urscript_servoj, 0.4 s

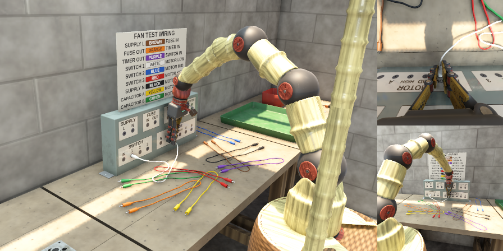R joints 18 31 22 71 4 47 -23, 730 -217 75, 17 0 -99, -3 100 0, 11. Torso joints 126. Base. Camera -177 928 681, 55 -76 -35, -80 -60 4
servoj([0.3213, 0.5410, 0.3886, 1.2359, 0.0749, 0.8153, -0.3953])
rq_move(234)
set_torso([0.126])
set_base([0.000, 0.000, 0.0000])

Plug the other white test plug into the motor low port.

servoj([0.3208, 0.5364, 0.3898, 1.2382, 0.0773, 0.8042, -0.3967])
rq_move(190)
set_base([0.000, 0.000, -0.0001])
